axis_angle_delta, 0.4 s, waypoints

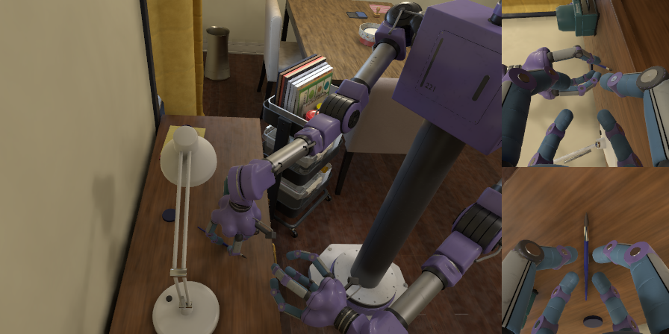R 758 -133 40, 5 -13 -99, 91 -41 10, 36, tips 0 -28 179, 27 0 179, 0 28 179, -27 0 178. L 710 55 87, 14 -98 -15, -68 1 -73, 60, tips 0 40 179, 40 0 179, 0 -39 179, -39 0 179. Camera 1130 386 926, -47 -57 -68, -82 57 8

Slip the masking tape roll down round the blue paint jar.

right position: 0.3 -0.3 -1.0; rotation: 0.36 -0.93 0.05 0.1; gripper: 3.6; thumb: 0.0 0.0 -0.1; index: 0.1 0.0 0.0; middle: 0.0 0.0 0.0; ring: 0.0 0.0 0.0
left position: 0.0 0.0 0.0; gripper: 6.0; thumb: 0.0 0.0 0.0; index: 0.0 0.0 0.0; middle: 0.0 0.0 0.0; ring: 0.0 0.0 0.0
